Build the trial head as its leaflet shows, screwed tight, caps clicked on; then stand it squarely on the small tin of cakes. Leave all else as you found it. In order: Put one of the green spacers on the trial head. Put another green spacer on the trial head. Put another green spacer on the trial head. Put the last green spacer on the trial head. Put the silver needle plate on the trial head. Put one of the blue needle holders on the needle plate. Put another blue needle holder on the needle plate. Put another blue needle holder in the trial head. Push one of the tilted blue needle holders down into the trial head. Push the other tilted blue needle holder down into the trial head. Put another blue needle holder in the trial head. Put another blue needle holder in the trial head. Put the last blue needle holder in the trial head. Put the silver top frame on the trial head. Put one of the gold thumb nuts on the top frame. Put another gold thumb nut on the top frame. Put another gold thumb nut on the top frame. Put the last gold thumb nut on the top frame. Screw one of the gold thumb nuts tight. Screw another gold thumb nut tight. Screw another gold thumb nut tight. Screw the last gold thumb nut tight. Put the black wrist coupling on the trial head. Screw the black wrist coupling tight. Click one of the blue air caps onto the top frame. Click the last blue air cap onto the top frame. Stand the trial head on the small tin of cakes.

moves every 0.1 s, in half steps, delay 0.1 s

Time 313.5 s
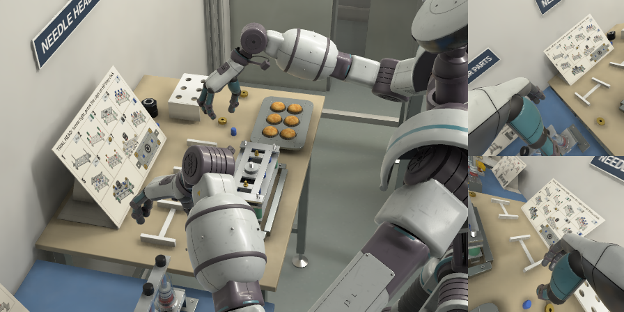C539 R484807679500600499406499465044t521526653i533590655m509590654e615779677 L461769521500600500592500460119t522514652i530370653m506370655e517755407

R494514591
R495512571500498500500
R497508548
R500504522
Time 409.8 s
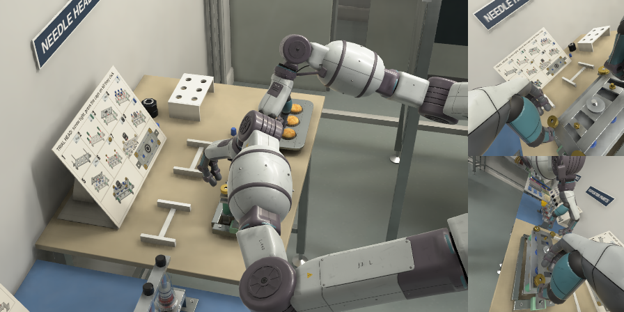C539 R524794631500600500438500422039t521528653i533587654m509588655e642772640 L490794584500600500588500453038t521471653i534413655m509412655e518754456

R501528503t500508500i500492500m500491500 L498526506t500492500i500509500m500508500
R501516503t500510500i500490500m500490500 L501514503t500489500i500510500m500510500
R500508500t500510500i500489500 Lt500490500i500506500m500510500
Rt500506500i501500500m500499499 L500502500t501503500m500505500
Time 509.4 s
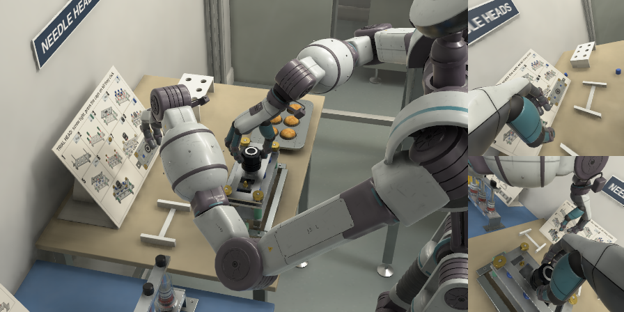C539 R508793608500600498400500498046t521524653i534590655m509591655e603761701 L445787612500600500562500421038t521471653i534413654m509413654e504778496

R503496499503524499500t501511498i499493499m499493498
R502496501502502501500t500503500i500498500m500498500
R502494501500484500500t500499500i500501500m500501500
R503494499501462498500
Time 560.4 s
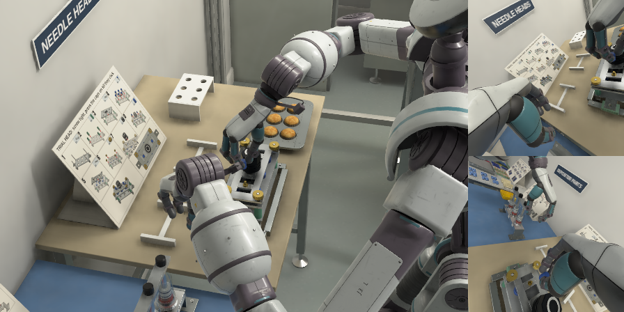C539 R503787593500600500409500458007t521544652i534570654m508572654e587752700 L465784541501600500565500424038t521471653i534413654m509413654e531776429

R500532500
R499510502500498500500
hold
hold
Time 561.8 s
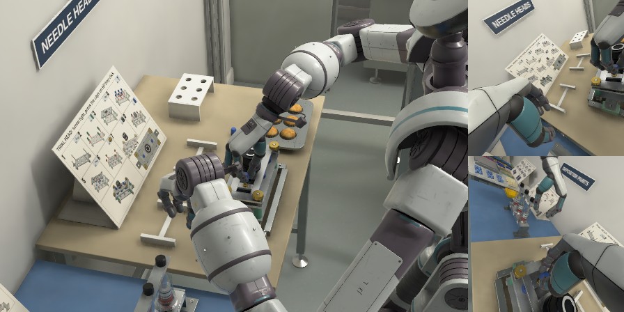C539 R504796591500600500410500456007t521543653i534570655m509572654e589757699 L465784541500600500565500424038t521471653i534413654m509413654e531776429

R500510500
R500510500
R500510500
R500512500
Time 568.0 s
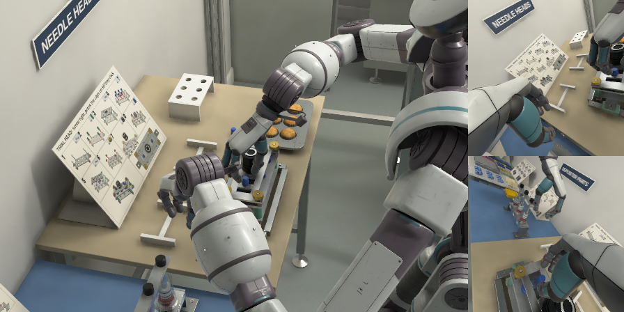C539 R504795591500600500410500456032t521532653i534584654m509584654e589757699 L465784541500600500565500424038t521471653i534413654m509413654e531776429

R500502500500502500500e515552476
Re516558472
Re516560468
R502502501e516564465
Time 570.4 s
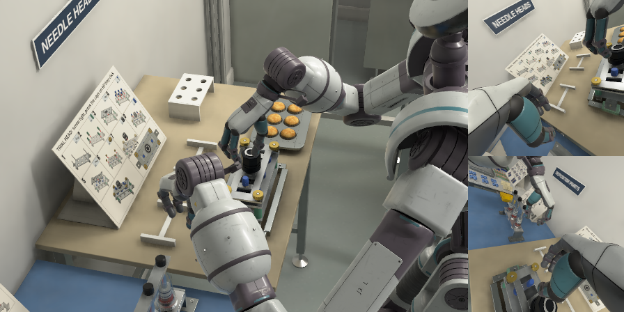C539 R503779594499600500408499460034t521531653i534585654m509585654e591795669 L465784541500600500565500424038t521471653i534413654m509413654e530776429

R492520590500532500500
R490532596500534500500
R489536598500536500500e560506517
R489534598500536500500
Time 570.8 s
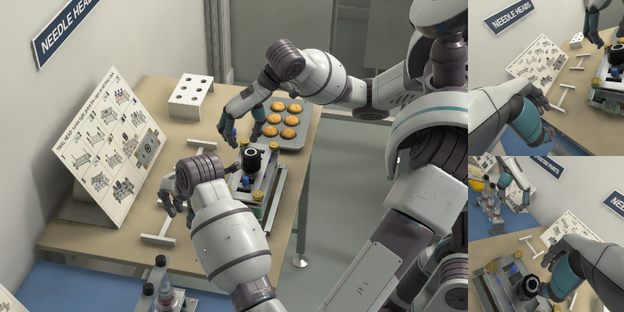C539 R502782612500600500402500482034t521531653i534585654m509585654e600794675 L465784541500600500565500424038t521471653i534413654m509413654e531776429

R490534596502536501500
R490534596503536499500
R492536597503536499500
R491536599502536501500
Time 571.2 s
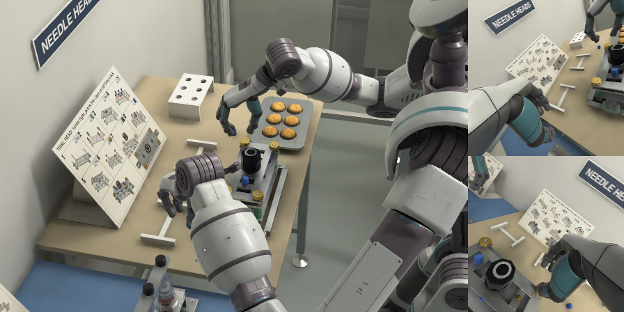C539 R499790633500600499400501509034t521531653i534585654m509585654e611794678 L465784541500600500565500424038t521471653i534413654m509413654e530776429

R489534598502536501500
R490534596502536501500
R490534596502536501500
R490536596503536499500
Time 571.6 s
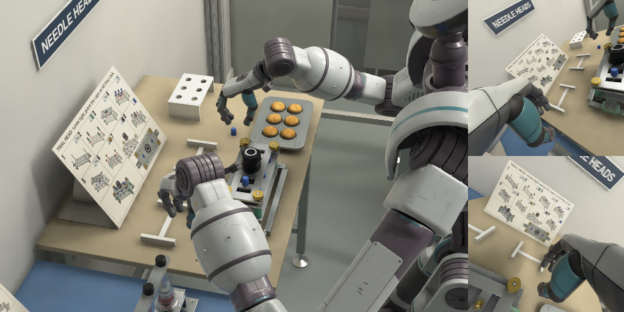C539 R497797655500600499406500535034t521531653i534585654m509585654e618795679 L465784541500600500565500424038t521471653i534413654m509413654e530776429

R489534598503536499500
R489534591502534501500
R489530583502532501500
R493524567503526499500
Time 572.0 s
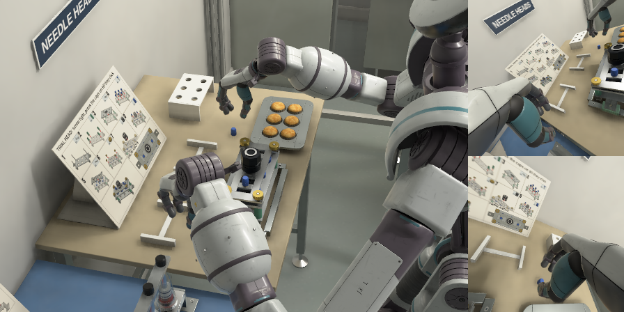C539 R495803673500600499417501556034t521531653i534585654m509585654e620795678 L465784541500600500565500424038t521471653i534413654m509413654e530776429

R496516547503518499500
R498510522
R498504506502502501500
hold
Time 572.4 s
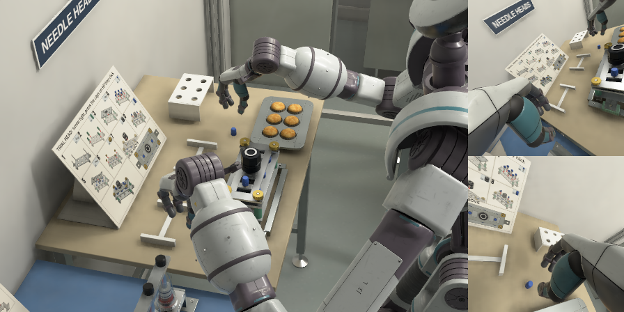C539 R493808686500600499428501569034t521531653i534585654m509585654e619796678 L465784541500600500565500424038t521471653i534413654m509413654e530776429

hold
hold
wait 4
R499500497
hold
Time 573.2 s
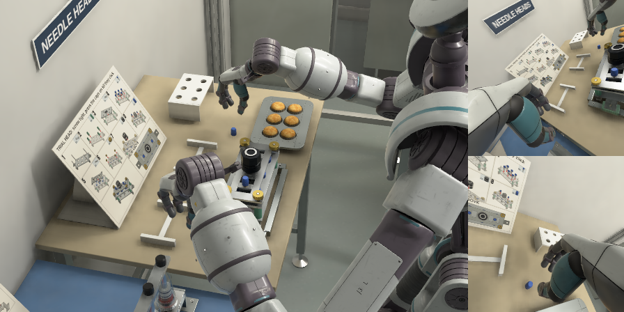C539 R493808686500600500428500569034t521531653i534585654m509585654e620796678 L465784541500600500565500424038t521471653i534413654m509413654e530776429

hold
hold
R498516499
R497534498
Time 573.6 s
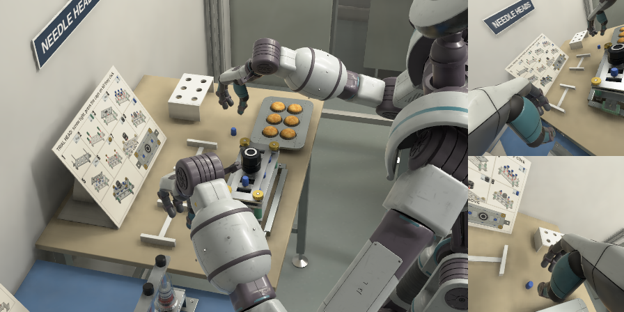C539 R493808686500600500428500569034t521531653i534585654m509585654e619796678 L465784541500600500565500424038t521471653i534413654m509413654e530776429

R498552496
R498562496
R497564493e517512485
R497556493502502501500t500501500i500499500m500499500e513510487
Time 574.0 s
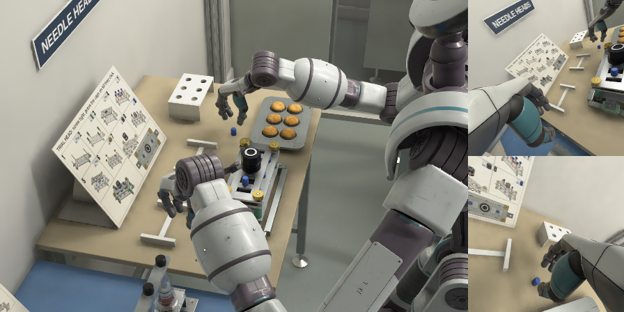C539 R492820685500600500428501569034t521531653i534585654m509585654e622799675 L465784541500600500565500424038t521471653i534413654m509413654e530776429

R498542496t500505500i500495500m500496500
R499534497
R498516499t500504500i500495500m500496500
Rt500503500i500495500m500496500
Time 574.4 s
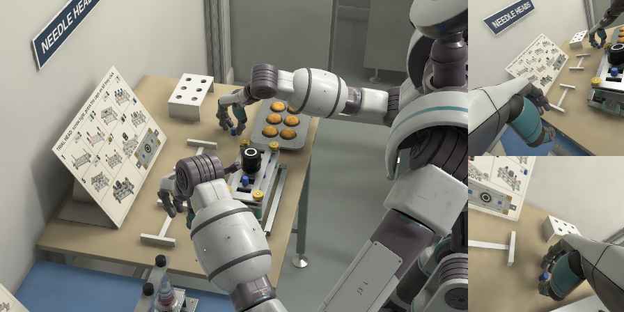C539 R492829684500600500428500570026t521535653i534581655m509582654e624801672 L465784541500600500565500424038t521471653i534413654m509413654e531776429

Rt500503500i500495500m500496500
R500502500t500503500i500495500m500496500
Rt500504500i500495500m500496500
Rt500504500i500495500m500496500
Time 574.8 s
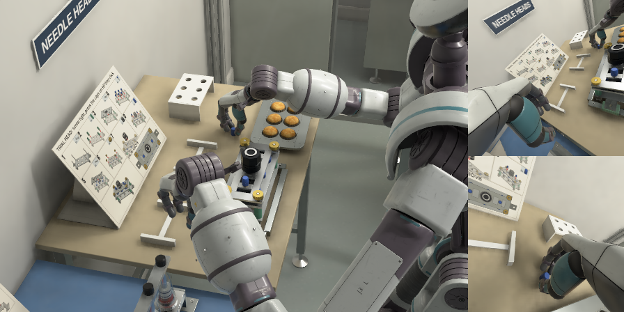C539 R492829684500600500428500570017t521538653i534575655m509577654e624801672 L465784541500600500565500424038t521471653i534413654m509413654e531776429

Rt500504500i500495500m500496500
Rt500504500i500495500m500496500
R501496498t500499500i500494500m500501500
R502478497500498500500t500501500i500498500m500499500
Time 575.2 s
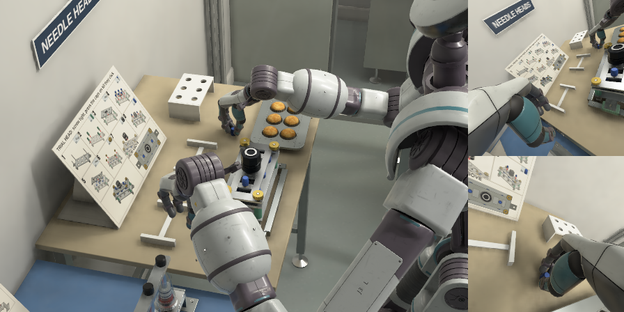C539 R492829684500600500428500570010t522541653i534569655m509574655e624801672 L465784541500600500565500424038t521471653i534413654m509413654e531776429

R503458492500496500500t500507498i499498499m500497499
R508442472500488500500t501511497i498497498m499495498
R516434449500478500500t501509497
R520428436500474500500t501509498i499496498m499495498
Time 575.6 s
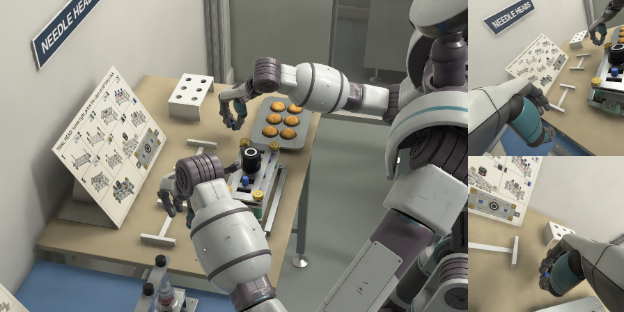C539 R493819680500600501424499565008t522543653i533568655m509573654e624799674 L465784541500600500565500424038t521471653i534413654m509413654e531776429

R522424433498472499500t501510497i499495498m500495498
R522424433498470499500t501511497i499494498m500494498
R522426433498470499500t501513496m500493497
R521434430499470497500
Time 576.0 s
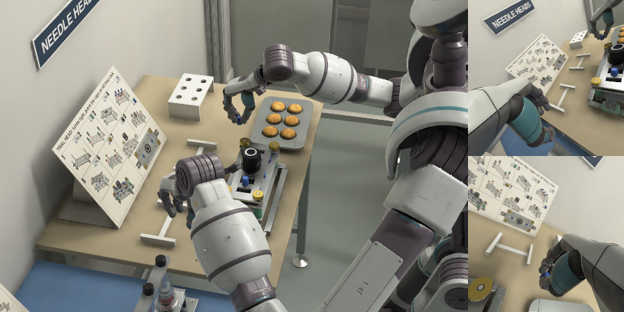C539 R498803665499600501412499547007t522543653i533568654m509573654e625796678 L465784541500600500565500424038t521471653i534413654m509413654e531776429

R522444429498470499500i499494498
R523460424498468499500
R525476421498466499500
R526492419498466499500
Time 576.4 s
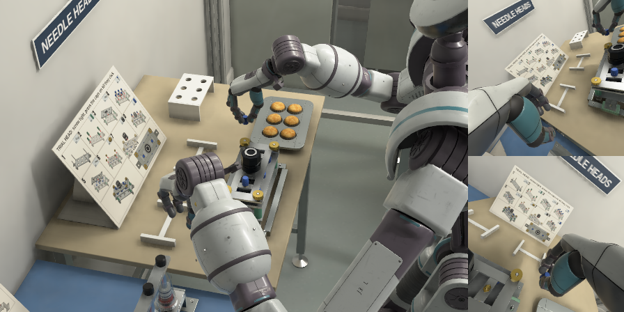C539 R503793649499600501403499525006t522543653i534567654m509573654e623793681 L465784541500600500565500424038t521471653i534413654m509413654e531776429

R527502418498466499500
R526506419498466499500
R522506426498468499500
R516504442498474499500
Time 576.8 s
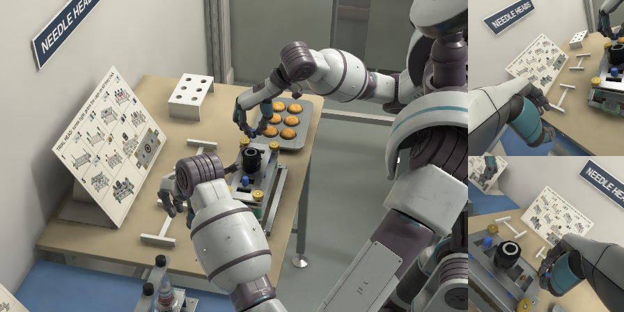C539 R509793632499600501400499501006t522543653i534567654m509573654e624794680 L465784541500600500565500424038t521471653i534413654m509413654e531776429

R512502460498482499500
R507502478
Rt499510497i499496498
Rt499508498i499497499m500495498
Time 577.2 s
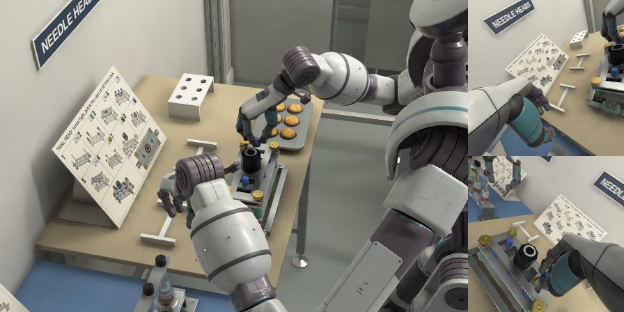C539 R512793624500600501401500490006t522543653i534567654m509573654e623794680 L465784541500600500565500424038t521471653i534413654m509413654e531776429

hold
hold
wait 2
R498502499
R498506496
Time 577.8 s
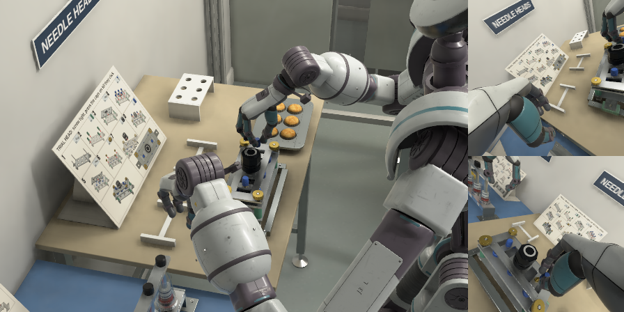C539 R512793624500600500401500490007t521543653i534567654m509573654e623794680 L465784541500600500565500424038t521471653i534413654m509413654e531776429

R496508495
R496508495
R498508496500498500500
R499510497
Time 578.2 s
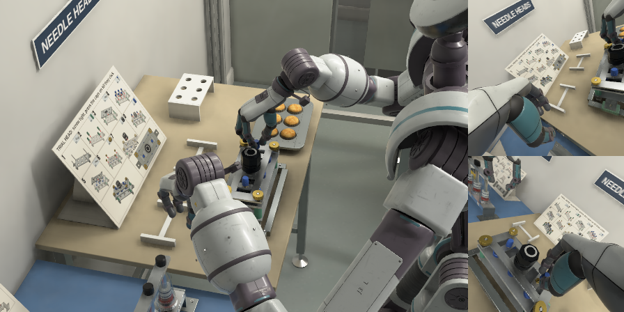C539 R511795624500600500401500490007t521543653i534567654m509573654e623795679 L465784541500600500565500424038t521471653i534413654m509413654e531776429

R498512499
R498510499
R500510500
R500510500
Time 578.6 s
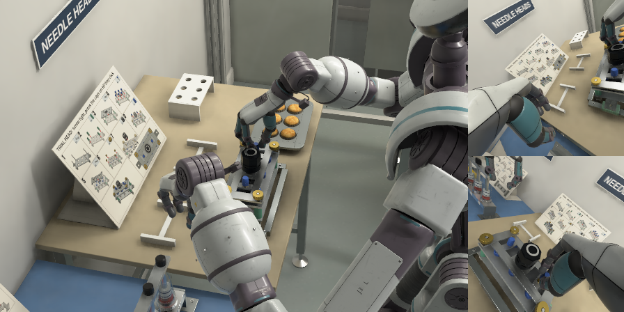C539 R511797623500600500401500489007t521543653i534567654m509573654e624795679 L465784541500600500565500424038t521471653i534413654m509413654e531776429

R500512500
R500512500
R500512500
R500510500
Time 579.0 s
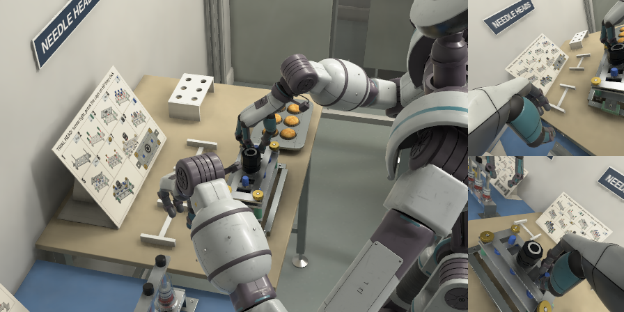C539 R511799623500600500401500489007t521543653i534567654m509573654e625796678 L465784541500600500565500424038t521471653i534413654m509413654e531776429

R499510502t500511497m499494498
R499500502t500513496i499496498m499493497
hold
hold
